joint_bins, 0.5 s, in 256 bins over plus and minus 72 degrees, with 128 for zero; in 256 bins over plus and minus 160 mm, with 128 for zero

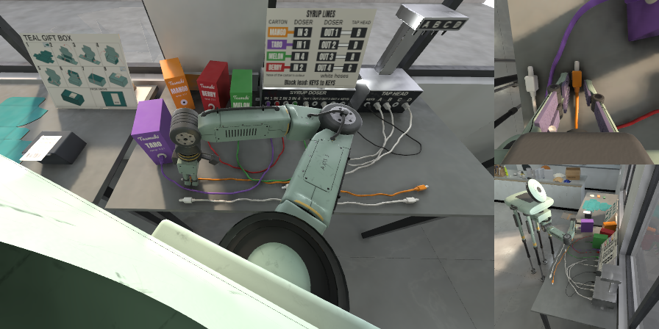R joints 13 89 -86 135 91 -81 8, 399 323 24, -9 19 -98, 91 42 0, 25. Torso joints 606. Base. Head 24 57. Camera 220 29 543, 50 22 -84, 41 -91 0

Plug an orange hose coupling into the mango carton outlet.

128 128 128 128 128 128 128 19 128 128 128 128 128 128
